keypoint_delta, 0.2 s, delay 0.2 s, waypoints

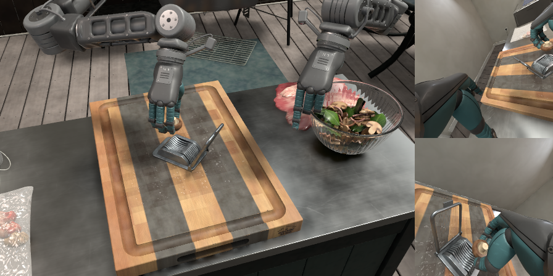R -80 581 713, 1 100 0, -26 0 -97, 32, tips 15 21 124, 21 68 125, 4 66 126, -12 61 122. L 211 520 680, 0 100 0, 48 0 87, 66, tips 15 9 124, 16 -102 125, 6 -44 74, -10 -40 66. Base. Camera 723, 0 66 75, 100 0 0

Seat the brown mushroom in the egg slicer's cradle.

R507517497496500486504500515t501507499i500495499m500498499r500501500 L500501500497499496502499503t500499500i500499500m500500500r500500500 B499500500
